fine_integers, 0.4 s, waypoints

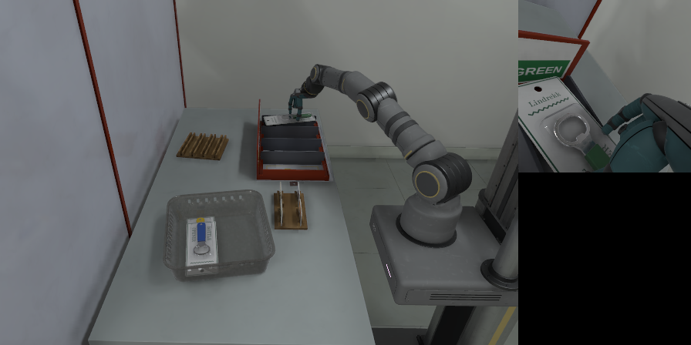R 371 -582 80, 14 6 -99, 39 -92 0, 34, tips 12 7 105, 12 70 106, 5 37 53. Base. Camera 485 791 731, 1 -83 -55, -100 -1 0
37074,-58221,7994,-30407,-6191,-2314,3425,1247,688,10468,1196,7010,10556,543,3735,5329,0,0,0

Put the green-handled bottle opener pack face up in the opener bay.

36849,-58259,6395,-30737,-4314,-2544,1881,1352,2023,10367,1346,5734,10446,544,3692,5355,1,7,-1
